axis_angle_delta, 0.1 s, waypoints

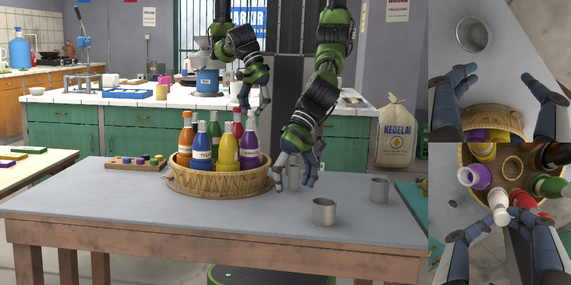R 358 53 990, -1 -6 -100, -21 -98 6, 19, tips 0 -17 143, 12 20 146, -12 20 146. L 598 290 857, 0 0 -100, 89 -45 0, 76, tips 0 47 146, 12 -46 147, -12 -46 147. Base. Camera 1627 663 1210, -84 -50 -23, -51 86 1

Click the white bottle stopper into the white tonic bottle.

right position: 0.0 0.0 0.2; rotation: 0.92 -0.37 0.12 0.3; gripper: 0.5; thumb: 0.0 2.7 -1.4; index: 0.0 -2.5 -1.0; middle: 0.0 -2.3 -0.9
left position: -0.1 -0.1 0.1; rotation: 0.41 -0.26 -0.87 0.3; gripper: 7.6; thumb: 0.0 0.0 0.0; index: 0.0 0.0 -0.1; middle: 0.0 -0.1 0.0
base: 0.0 0.0 0.0
